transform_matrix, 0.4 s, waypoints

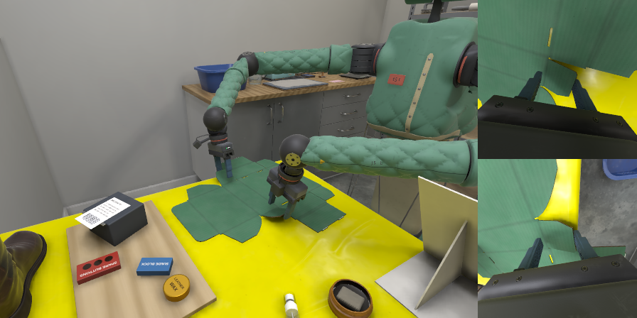R 850 -302 779, 0 22 -98, -2 -98 -21, 60. L 849 -6 786, 0 -23 -97, 0 97 -23, 59. Base. Camera 1333 443 1267, -54 -72 -44, -80 60 -1
right matrix: 1.000 -0.016 -0.002 0.850 -0.015 -0.976 0.215 -0.302 -0.006 -0.215 -0.977 0.779; gripper: 0.060
left matrix: -1.000 0.003 -0.003 0.849 0.004 0.974 -0.226 -0.006 0.003 -0.226 -0.974 0.786; gripper: 0.059
base: 0.000 0.000 0.000

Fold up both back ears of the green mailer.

right matrix: 1.000 -0.007 0.000 0.847 -0.006 -0.908 0.420 -0.257 -0.003 -0.420 -0.908 0.819; gripper: 0.056
left matrix: -1.000 0.006 0.000 0.847 0.005 0.907 -0.422 -0.042 -0.002 -0.422 -0.907 0.819; gripper: 0.056
base: 0.000 0.001 0.003
